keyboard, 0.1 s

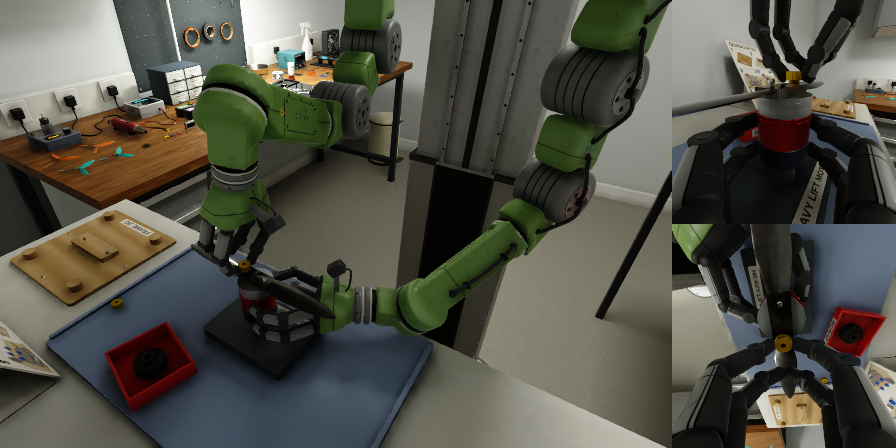R -158 388 486, -16 98 12, -62 0 -79, 15, tips 17 -16 147, 18 16 147, -18 6 143, -18 -6 143. L -121 464 464, -100 0 5, 5 0 100, 49, tips 18 32 146, 18 -33 146, -18 -34 146, -18 33 146. Base. Camera 549, 0 56 83, 100 0 0

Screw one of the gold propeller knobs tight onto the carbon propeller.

R> q1 z2 thumb 0 -1 0 middle 0 1 0 ring 0 -1 0 L> x15
